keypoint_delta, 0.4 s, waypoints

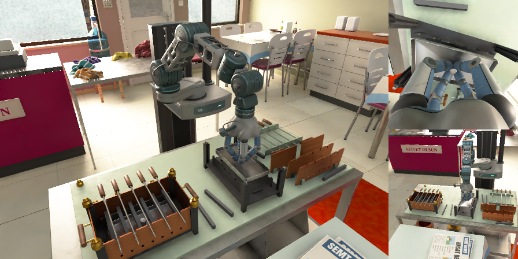R 144 507 712, -1 100 0, 7 0 100, 11, tips 0 -15 156, 15 0 157, 0 14 157, -15 0 157. Base. Camera 623, -2 49 87, 100 3 0

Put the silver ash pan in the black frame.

R500541501502500510501500489t500515492i474500484m500475484r525500485 B500500500
